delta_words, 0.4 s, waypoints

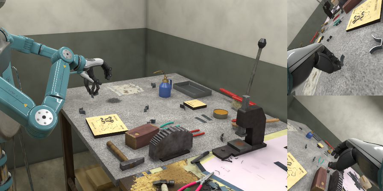R -168 411 1283, 36 88 30, 71 -47 52, 24, tips 15 27 125, 24 67 125, 7 66 125. L -294 642 1742, 8 99 8, -96 5 27, 0, tips 15 -35 125, 22 -46 124, 7 -53 125. Base. Camera 717, 1 35 94, 100 -2 0

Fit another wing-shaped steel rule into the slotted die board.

R right 0 close 1t500500500i500500500m500499500 L right 38 up 14 near 159 tipnear 4 ccw 22 tipright 10 close 1t500491498i500500499m500503498
